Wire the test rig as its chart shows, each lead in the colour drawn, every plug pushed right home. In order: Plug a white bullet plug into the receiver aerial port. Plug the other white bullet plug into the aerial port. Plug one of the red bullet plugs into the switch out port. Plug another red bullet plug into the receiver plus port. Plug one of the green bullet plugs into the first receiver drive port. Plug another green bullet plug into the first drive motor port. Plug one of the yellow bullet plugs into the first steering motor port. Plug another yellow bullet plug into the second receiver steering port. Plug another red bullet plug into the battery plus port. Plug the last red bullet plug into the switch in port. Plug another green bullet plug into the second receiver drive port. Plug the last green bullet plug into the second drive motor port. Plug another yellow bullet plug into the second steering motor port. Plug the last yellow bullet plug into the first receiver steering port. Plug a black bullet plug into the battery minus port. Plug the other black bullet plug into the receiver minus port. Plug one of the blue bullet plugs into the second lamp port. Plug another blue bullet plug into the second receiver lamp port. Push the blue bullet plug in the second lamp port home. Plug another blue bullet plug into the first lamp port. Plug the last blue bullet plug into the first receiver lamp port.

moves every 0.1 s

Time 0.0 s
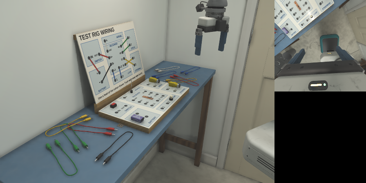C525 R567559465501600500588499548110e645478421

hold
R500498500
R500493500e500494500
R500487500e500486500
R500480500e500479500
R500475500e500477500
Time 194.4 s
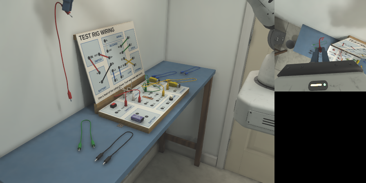C525 R442518439474596501506500600010e550469437

hold
hold
hold
hold
hold
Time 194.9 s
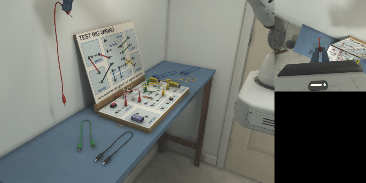C525 R442518439474596501506500600010e550469437

hold
hold
hold
hold
hold
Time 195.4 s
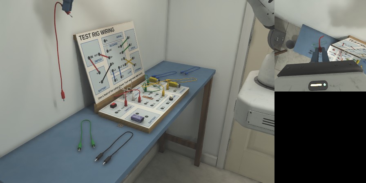C525 R442518439474596501506500600010e550469437

hold
hold
hold
hold
hold
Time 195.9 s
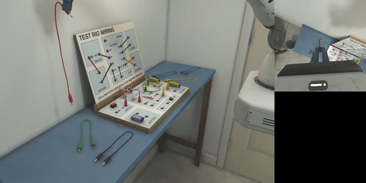C525 R442518439474596501506500600010e550469437

hold
hold
hold
hold
hold
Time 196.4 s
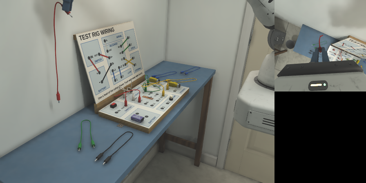C525 R442518439474596501506500600010e550469437

hold
hold
hold
hold
hold
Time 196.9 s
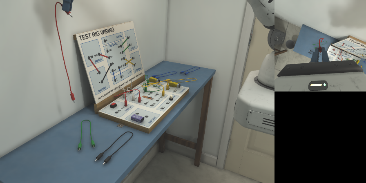C525 R442518439474596501506500600010e550469437

hold
hold
hold
hold
hold
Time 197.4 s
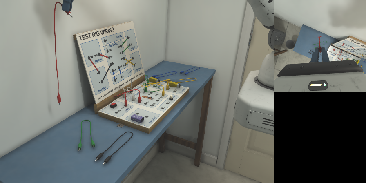C525 R442518439474596501506500600010e550469437

hold
hold
hold
hold
hold
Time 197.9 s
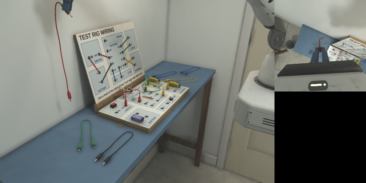C525 R442518439474596501506500600010e550469437

hold
hold
hold
hold
hold
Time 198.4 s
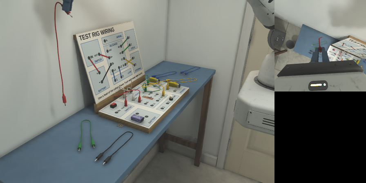C525 R442518439474596501506500600010e550469437

hold
hold
hold
hold
hold
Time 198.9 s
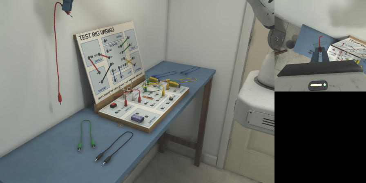C525 R442518439474596501506500600010e550469437

hold
hold
hold
hold
hold
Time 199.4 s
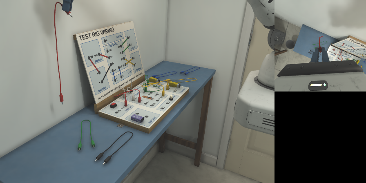C525 R442518439474596501506500600010e550469437

hold
hold
hold
hold
hold
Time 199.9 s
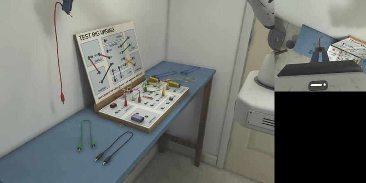C525 R442518439474596501506500600010e550469437

hold
hold
hold
hold
hold
hold
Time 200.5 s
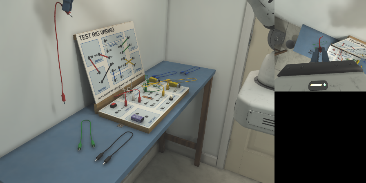C525 R442518439474596501506500600010e550469437

hold
hold
R505501490500499499500
R510503477500497499500
R515505461499494500500
R516507451498493501500
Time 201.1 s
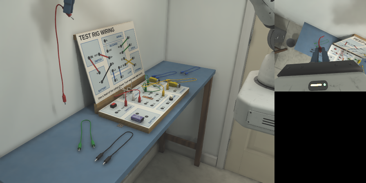C525 R445519431474597500502500600010e553467434

R514511446496492503500
R511517446494493506500
R509528453493495507500
R510536462492498508500
R511544471493500507500
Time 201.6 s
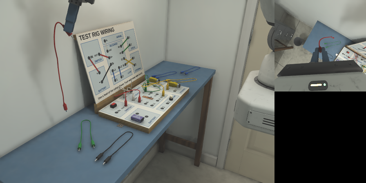C525 R450530406466593489492509599010e561460427

R515548477493502506500
R519549483494503506500
R522549489494504506500
R527546497495506506500
R530541507496508506500
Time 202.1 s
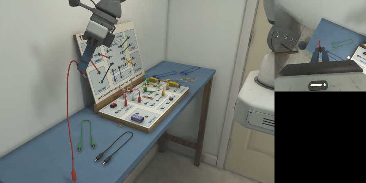C525 R460555398455587482496518598010e566457425

R532526523498510508500
R531511536498512509500
R524498538499512510500
R516494532499510509500
R511494526500508508500
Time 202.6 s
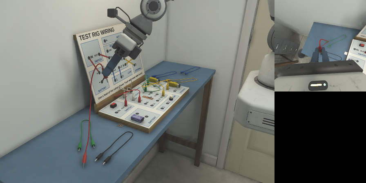C525 R473560412439579489510522597010e576451429

R510494526500508507500
R511495528501509508500
R511495529501509508500
R511497528502509507500
R511498529502509508500
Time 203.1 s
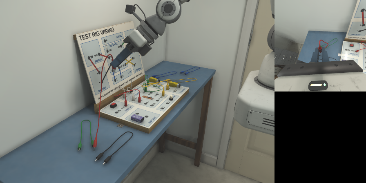C525 R479558425428570499521523595010e582447432

R515505538503512509500
R519513546505515510500
R520525546508516508500
R520535541510514506500
R518544533510512503500
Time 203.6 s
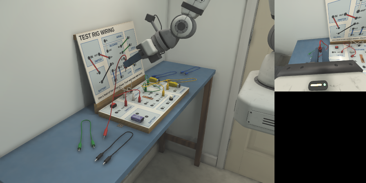C525 R488566445422558522539518590010e577450434

R516549528510510501500
R514552523510508499500
R513554519509506496500
R512555516506505494500
R510554513504503493500
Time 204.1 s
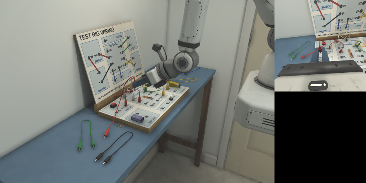C525 R495592456428556541551503586010e553467433

R508549509
R506542506
R504531503
R502521502
R500511500
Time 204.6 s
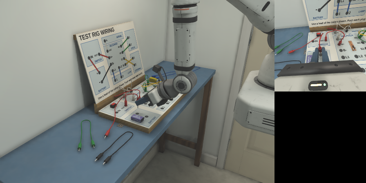C525 R497611459430558542552500585010e539484434

hold
hold
R501499500
hold
hold
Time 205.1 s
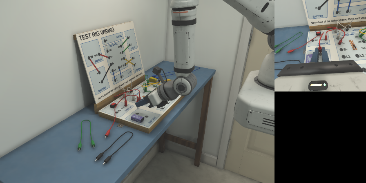C525 R498612459430558542552500585010e538485434

hold
hold
R499504500
R498508499
R498511499
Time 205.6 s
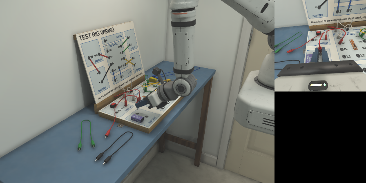C525 R497613459430558542552500585010e538486434

R499512500
R500509500
R500506500
R500504500
R500504500
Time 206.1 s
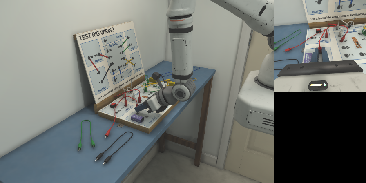C525 R497618459430558542552500585010e535491434

hold
hold
R500501500
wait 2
R500505500
R500509500
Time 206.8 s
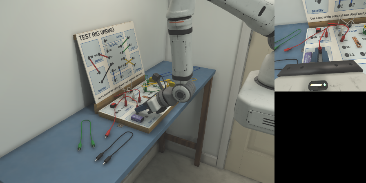C525 R497619459430558542552500585010e535491434

R500511500
R500511500
R500510500
R500506500
R500503500
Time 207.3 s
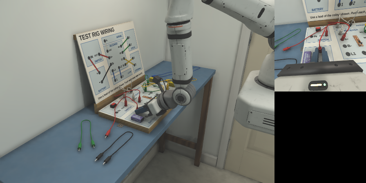C525 R497620459429556543552500585010e533495434

R500500500
R500499500
hold
hold
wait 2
R500498500
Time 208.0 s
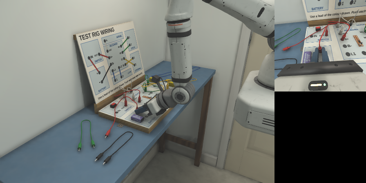C525 R497620459430558542552500585010e534493434

hold
hold
R501498500500501500514
R501498500500501500511
hold
R501499499
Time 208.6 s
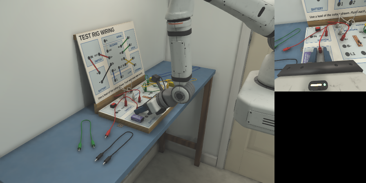C525 R497620459431558543553500585021e534492434

hold
hold
R504496498
R510488494
R518476489
